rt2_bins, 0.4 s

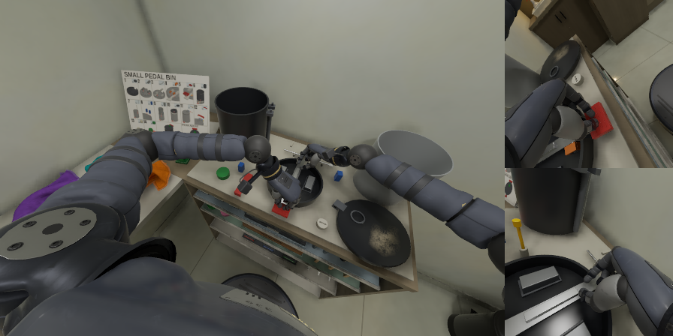R 590 33 43, -14 41 -90, 79 59 15, 3, tips 15 35 123, 16 61 126, 6 44 74, -10 40 66, -21 39 59. L 384 44 47, 0 0 -100, 6 100 0, 0, tips 15 -38 124, 16 -55 125, 7 -43 75, -10 -40 66, -22 -39 60. Base. Camera 116 31 546, 58 26 -77, 41 -91 0

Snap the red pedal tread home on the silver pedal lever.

0 128 127 125 128 128 128 226 128 127 129 128 128 128 128 128 128 128 128 128 128 128 128 128 128 118 128 128 128 255 127 127 128 128 128 128 128 128 128 128 128 128 128 128 128 128 128 128
